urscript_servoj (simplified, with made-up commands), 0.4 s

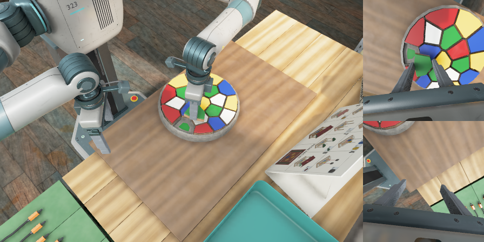R joints 97 50 -82 127 -78 98 30, 475 -228 169, 0 1 -100, 74 -67 0, 100. L joints 91 23 -87 103 92 -94 111, 570 52 103, -1 1 -100, -51 86 1, 51. Torso joints 669. Base. Camera 917 -364 879, -38 38 -84, 71 70 0
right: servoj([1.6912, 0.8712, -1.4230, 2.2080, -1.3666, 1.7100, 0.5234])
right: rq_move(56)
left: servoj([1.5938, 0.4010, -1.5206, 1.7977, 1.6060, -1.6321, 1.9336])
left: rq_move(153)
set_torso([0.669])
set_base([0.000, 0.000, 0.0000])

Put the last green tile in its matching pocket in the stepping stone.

right: servoj([1.6719, 0.9856, -1.4128, 2.2145, -1.3811, 1.7314, 0.4149])
left: servoj([1.5800, 0.3022, -1.5217, 1.7533, 1.5857, -1.6244, 1.8460])
left: rq_move(172)
set_base([0.000, 0.000, -0.0001])
